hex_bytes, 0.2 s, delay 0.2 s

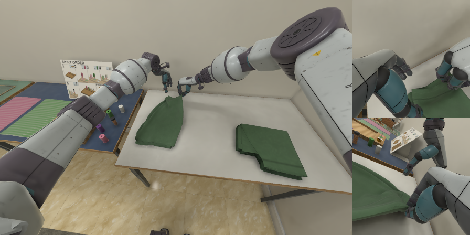R 39 550 708, -21 97 11, -86 -24 45, 0, tips 20 42 154, 26 63 155, 6 62 155. L -62 530 757, 19 96 -20, -21 -16 -96, 84, tips 21 -6 153, 30 -110 154, 6 -110 154. Base. Camera 662, 0 76 65, 100 0 0

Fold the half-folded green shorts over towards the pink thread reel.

8128217BE800800800FF58008008008008008008008008007E981380E76E8EE750498800800800800800800800800800800800800
